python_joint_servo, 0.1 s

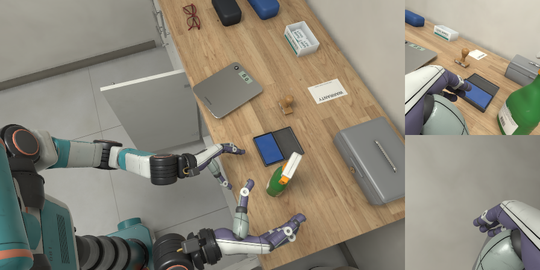R joints 43 28 -31 138 -6 -83 141, 539 -105 1260, 79 61 9, 61 -78 -14, 93, tips 15 -10 122, 21 103 119, 4 105 123, -13 105 119, -28 101 98. L joints 21 15 -32 126 -14 -82 103, 541 55 1013, 62 -55 -56, -66 -75 0, 93, tips 15 10 122, 21 -103 119, 4 -105 123, -13 -106 119, -28 -102 98. Torso joints 435. Camera 385 -170 1807, 11 41 -91, 95 -32 -3
right.servo_j([0.744, 0.492, -0.538, 2.405, -0.107, -1.447, 2.452])
right.gripper.move(0.093)
right.move_thumb(0.015, -0.010, 0.122)
right.move_index(0.021, 0.103, 0.119)
right.move_middle(0.004, 0.105, 0.123)
right.move_ring(-0.013, 0.105, 0.119)
right.move_little(-0.028, 0.101, 0.098)
left.servo_j([0.367, 0.263, -0.561, 2.203, -0.237, -1.423, 1.806])
left.gripper.move(0.093)
left.move_thumb(0.015, 0.010, 0.122)
left.move_index(0.021, -0.103, 0.119)
left.move_middle(0.004, -0.105, 0.123)
left.move_ring(-0.013, -0.106, 0.119)
left.move_little(-0.028, -0.102, 0.098)
torso.move(0.435)

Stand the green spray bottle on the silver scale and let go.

right.servo_j([0.744, 0.493, -0.535, 2.401, -0.103, -1.443, 2.452])
left.servo_j([0.400, 0.225, -0.571, 2.084, -0.251, -1.338, 1.817])
